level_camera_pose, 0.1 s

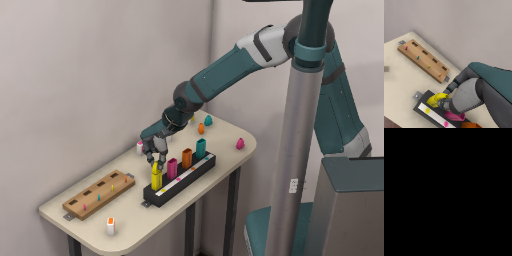R -58 970 1267, 9 98 -15, -75 17 64, 1, tips 15 36 124, 16 59 126, 6 45 63. Base. Camera 1083, 2 56 83, 100 -3 0
R486742567509598485425517564001t500500500i500500500m500500500 B500500500

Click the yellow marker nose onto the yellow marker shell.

R485743567509598484425517564000t501512496i502487495m500499501
